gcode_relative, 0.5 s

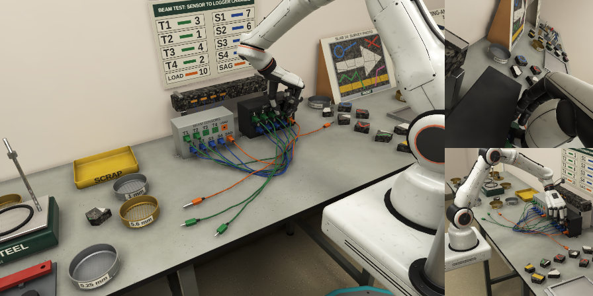R 652 -54 93, 4 0 -100, -10 -100 0, 13, tips 21 50 176, 33 83 178, 9 85 177, -14 61 79, -31 59 72. Base. Camera -204 583 539, 80 -35 -49, -44 -89 -9

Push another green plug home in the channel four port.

G91 G1 X-2.7 Y1.0 Z-1.3 A0.0 B0.0 C0.0 S18.0
M100 (thumb) 0.3 -2.0 -0.6
M100 (ring) 1.5 0.2 0.0
M100 (little) -1.6 0.1 -0.1
